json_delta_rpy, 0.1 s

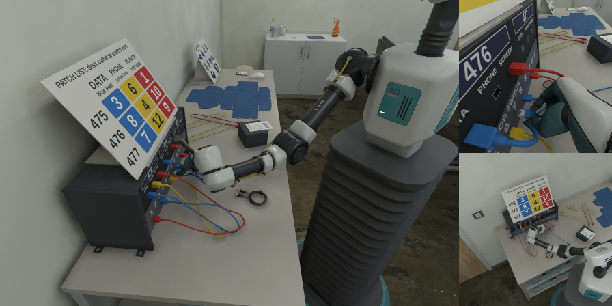R 561 -442 89, 44 -45 -78, -75 -66 -4, 3, tips 14 33 125, 16 57 126, 6 45 63, -10 43 56, -22 42 51. Base. Camera 865 234 683, -50 -64 -58, -79 61 0

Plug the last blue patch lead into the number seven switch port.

{"arm": {"position": {"x": 1.4, "y": -1.1, "z": 0.2}, "grip": 0.00}}
